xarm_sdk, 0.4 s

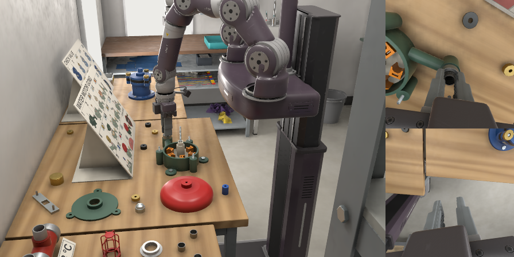R 283 -406 1163, 0 -1 -100, 27 -96 1, 23. L 344 -51 925, 0 1 -100, 26 -97 -1, 19. Base. Camera 397 1237 1545, -10 -90 -43, -99 12 -1
right.set_servo_cartesian([282.8, -405.9, 1163.3, 179.5, -0.1, 15.8])
right.set_gripper_position(209)
left.set_servo_cartesian([343.7, -50.6, 924.7, -179.5, 0.0, 14.8])
left.set_gripper_position(169)
base.move(0.0, 0.0, 0.0)

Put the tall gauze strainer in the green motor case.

right.set_servo_cartesian([282.8, -405.6, 1163.4, 179.5, -0.1, 15.8])
left.set_servo_cartesian([343.0, -50.1, 921.9, -179.6, -0.2, 14.7])
left.set_gripper_position(146)
